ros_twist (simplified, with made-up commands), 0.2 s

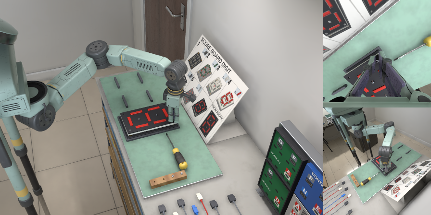R 764 -76 66, 0 0 -100, -58 -81 0, 8. Base. Camera 333 -1082 1115, 26 69 -67, 94 -34 0

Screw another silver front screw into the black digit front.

twist: {linear: {x: -0.011, y: -0.007, z: 0.000}, angular: {x: 0.00, y: 0.00, z: -2.19}}
gripper: {position: 0.000}
cmd_vel: {linear: {x: 0.000, y: 0.000}, angular: {z: 0.00}}
